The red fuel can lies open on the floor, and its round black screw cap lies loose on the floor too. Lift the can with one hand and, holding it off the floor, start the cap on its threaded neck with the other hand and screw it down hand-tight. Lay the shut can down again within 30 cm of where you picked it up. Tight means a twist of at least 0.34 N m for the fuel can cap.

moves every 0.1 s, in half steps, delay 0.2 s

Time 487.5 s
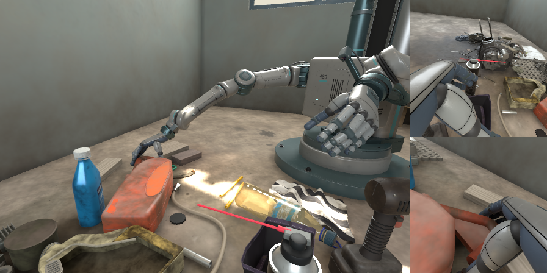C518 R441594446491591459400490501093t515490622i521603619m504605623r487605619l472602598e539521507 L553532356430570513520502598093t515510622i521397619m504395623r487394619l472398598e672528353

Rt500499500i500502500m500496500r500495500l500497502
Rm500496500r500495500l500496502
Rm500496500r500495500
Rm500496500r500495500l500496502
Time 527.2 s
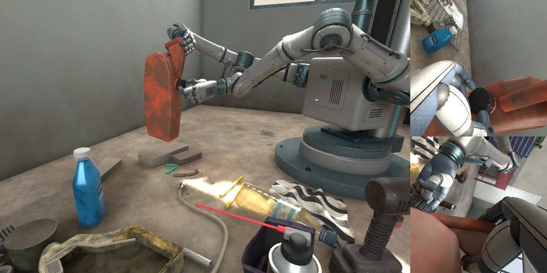C518 R472490468462540417590494456057t516512623i521585623m504582623r488579619l473583606e542499537 L473519466413490548548470582020t516480606i517424605m506465584r492469576l482468568e580479413

Rr500495500 L498500501471496514500
L498500501471496514500t499491497i501509498r500500497l501500499
L500498500476498514500t501494498i501507499m500500499
Rr500502500 L499500498487498509500t501494498i501507499l501500499
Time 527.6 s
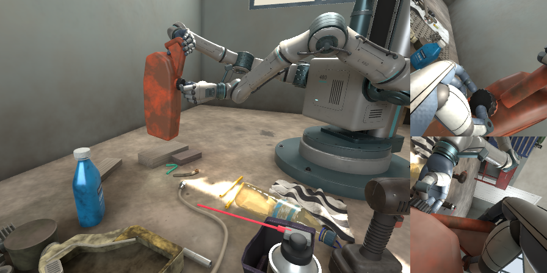C518 R472490468462540417590495456057t514512623i521585623m504583623r487580619l473583606e542499537 L473519466412490547548494587008t517472603i518431603m506466580r492470572l482468565e579480416

Lt501494498i501507498m500500499r500500498
Rt500540488r501500500 L501498502t501494498i502508497m500501499r500500497
Rr501494499 Lt501493498i502508497m500501499l501500499
R500498500501500502500 L500500500t500493498i501509497m500500499
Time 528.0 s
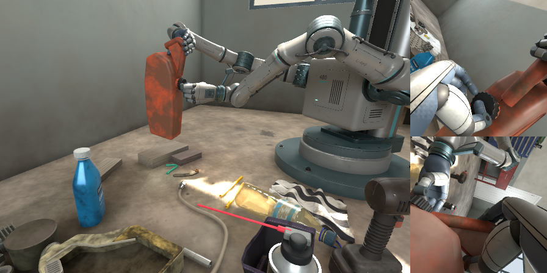C518 R472490468462541417590495456057t514512623i521585623m504583623r487582619l473583606e542499537 L473519466413489547547504588000t518465601i519437602m506466579r492470571l483469564e579481419

Rr500497500 L502500499t500495499
Rr500503500 L509500496t499504504i499498503m500499502r499500501l501500502
L516500492t497520511i497484508m500499503r499500505l500499504
Rt496539488r501500500 L520502490t496529511i496476509m500499503r499499507l500499508
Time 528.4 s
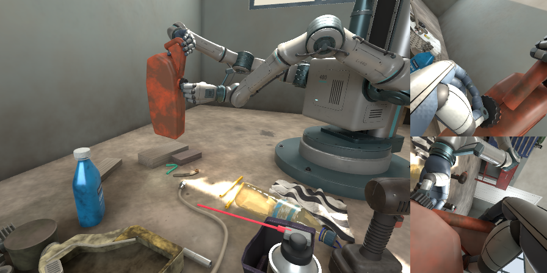C518 R472490468462541417590495456056t517512623i521585623m504582623r488580619l473583606e542499537 L474519466413489547547504588000t518457599i520444601m506466577r492470570l483469562e579481419

Rm501488499r500494500 L516502492t497523507i497476507m500499503r500499506l500499506
L509500496t499514502i498485504m500499503r500499503
Rt500538488m500491499r500499500 Lt500506500i499494502m500498506l500499502
Rt502538488i500482500m500490498r500504500
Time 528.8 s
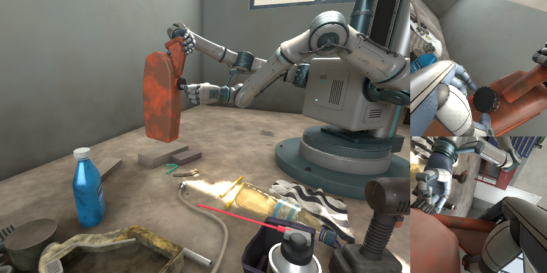C518 R472490468462541417590495456055t513513623i521585623m505581623r488579619l473583606e542499537 L477519464413489547547504588027t515484611i516420611m506465581r491469578l482468569e580479417

hold
L500500500l500500501
Ri499482500m500491498r500495500
L500498500
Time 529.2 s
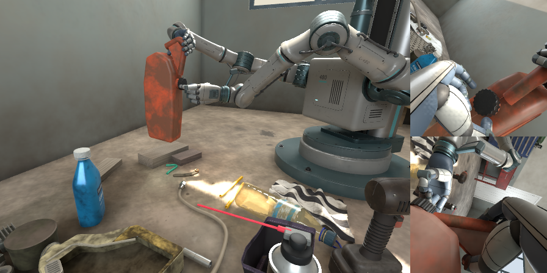C518 R472490468462541417590495456054t515514623i522586623m505581623r488582619l473583606e542499537 L477519464413489547547504588033t515488611i515416612m506464586r491469578l482468570e580479417

L499494503
Rm500490499r500504500 L497490504
hold
hold
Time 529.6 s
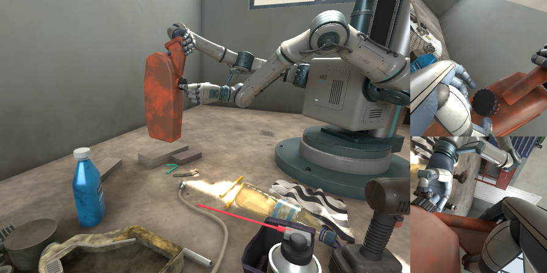C518 R472490468462541417590495456054t515514623i521586623m504580623r488578619l473583606e542499537 L477519464413489547547504588034t515488611i515416612m506464586r491469578l482468570e580479417

Rt501537488m500491498r500495500
hold
L500498500505502497500
Rm500491499r500504500 L498498501535504480500e506492472
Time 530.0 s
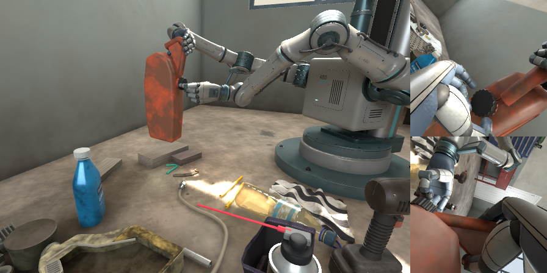C518 R472490468462541417590495456054t515514623i521586623m504581623r488580619l473583606e542499537 L477518464413489547547504588034t515488611i515416612m506464586r491469578l482468570e580479417

L499498503560506468500
L500498504547506477500
Rr500496500 L501498502518504491500
Rr500494500
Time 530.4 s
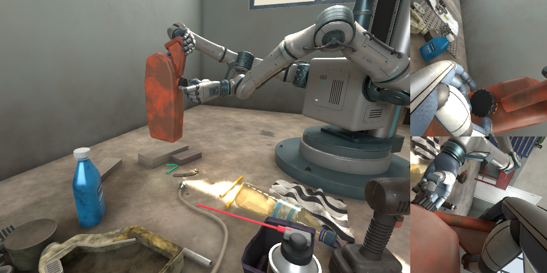C518 R472490468462541417590495456054t516514623i521586623m504581623r487582619l473583606e542499537 L476518464412489547548472583034t515488611i515416612m506464586r491469578l482468570e581477413

hold
Rr500503500 Lt501494495i501505493
L496498502
L493498504i501504494
